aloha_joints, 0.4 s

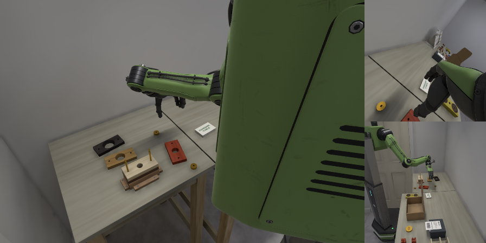R joints 7 38 83 -113 113, 350 -524 164, -7 -6 -100, -58 -81 9, 80, tips 15 -1 124, 21 94 126, 4 94 125, -12 94 122. Torso joints 934. Base. Camera 126 186 686, 18 -76 -62, -97 -22 -2
[0.116, 0.665, 1.455, -1.967, 1.969, 0.83, 0.015, -0.001, 0.124, 0.021, 0.094, 0.126, 0.004, 0.094, 0.125, -0.012, 0.094, 0.122, 0.934, 0.000, 0.000, 0.000]

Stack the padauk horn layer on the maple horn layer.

[0.106, 0.524, 1.314, -1.923, 2.258, 0.83, 0.015, -0.001, 0.124, 0.021, 0.094, 0.126, 0.004, 0.094, 0.125, -0.012, 0.094, 0.122, 0.934, 0.000, 0.000, 0.000]
